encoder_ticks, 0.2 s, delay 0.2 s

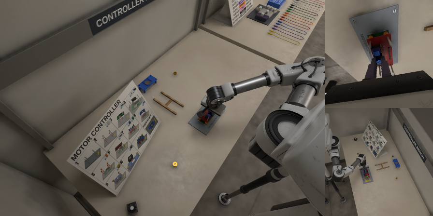R joints 85 100 -110 143 -113 83 -40, 527 -153 72, 7 -30 -95, 98 19 1, 13. Torso joints 684. Base. Camera 291 412 900, 42 -38 -83, -64 -77 2
3014,3184,791,3674,759,2993,1595,13,684,0,0,2048

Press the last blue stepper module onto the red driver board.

3013,3182,790,3674,758,2994,1600,28,684,0,0,2048
